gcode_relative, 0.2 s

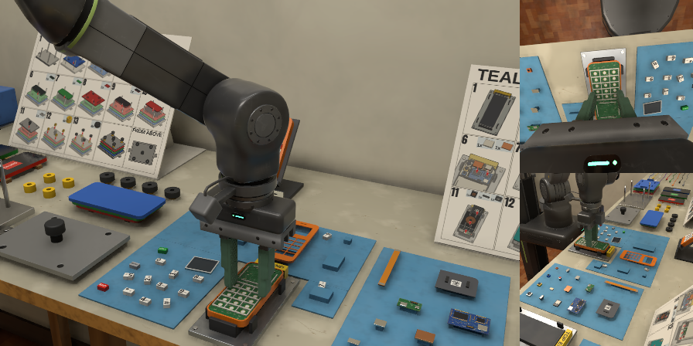R 383 -282 42, 0 0 -100, 4 100 0, 38. Camera -156 -531 454, 84 36 -40, 40 -92 1

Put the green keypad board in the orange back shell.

G91 G1 X1.0 Y0.6 Z7.1
